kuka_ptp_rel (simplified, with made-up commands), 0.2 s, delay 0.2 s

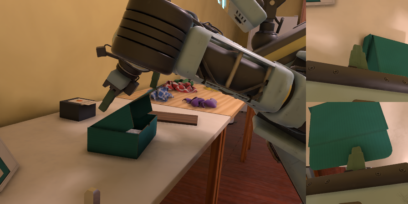R joints 149 25 -91 107 103 -90 78, 476 -63 993, 21 2 -98, 7 -100 0, 0. L joints 148 42 -103 119 -104 75 -95, 551 156 949, 54 -4 -84, 6 -99 9, 0. Torso joints 303. Base. Camera 197 850 1135, 28 -94 -21, -95 -30 6

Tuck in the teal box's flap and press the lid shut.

R: PTP_REL {A1 -1.72, A2 0.43, A3 -1.07, A4 3.51, A5 -2.33, A6 1.56, A7 2.94}
L: PTP_REL {A1 -2.92, A2 -7.52, A3 1.47, A4 -12.65, A5 7.51, A6 2.44, A7 -6.25}
